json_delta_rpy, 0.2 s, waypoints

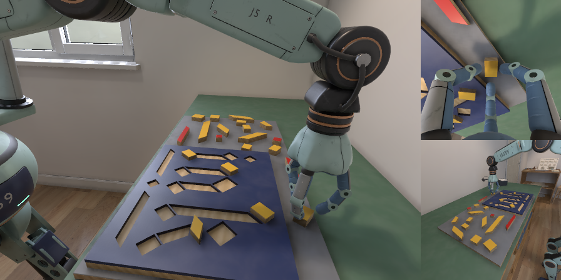R 674 60 50, 0 0 -100, 46 -89 0, 35, tips 0 -26 147, 22 13 146, -22 13 146. Base. Camera 559 -284 324, -16 89 -43, 98 19 2

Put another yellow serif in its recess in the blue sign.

{"arm": {"position": {"x": 0.2, "y": 0.0, "z": 0.4}, "rotation": {"roll": 0.0, "pitch": -0.3, "yaw": 0.1}, "thumb": {"thumb_x": 0.0, "thumb_y": -0.9, "thumb_z": 0.0}, "index": {"index_x": -0.5, "index_y": -0.3, "index_z": 0.0}, "middle": {"middle_x": 0.6, "middle_y": -0.4, "middle_z": 0.0}}}
